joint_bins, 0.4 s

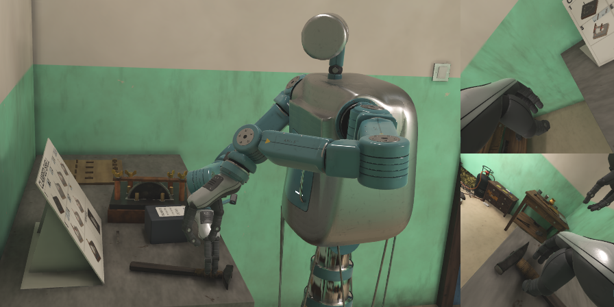R joints 48 0 -65 78 57 -58 -23, 397 154 875, -4 11 -99, 11 99 10, 46, tips 13 15 124, 21 75 125, 4 76 125. L joints 97 75 -96 125 52 -77 77, 459 359 1041, -1 1 -100, -93 -38 0, 26, tips 15 -26 124, 21 -67 125, 4 -68 125. Torso joints 355. Base. Camera 672 1496 1535, -22 -94 -26, -98 21 6

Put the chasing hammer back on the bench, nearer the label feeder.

142 145 143 184 120 92 179 115 130 130 128 128 128 128 128 128 128 128 128 128 128 128 128 128 69 128 128 128 128 128 128 128 128 128 128 128 128 128
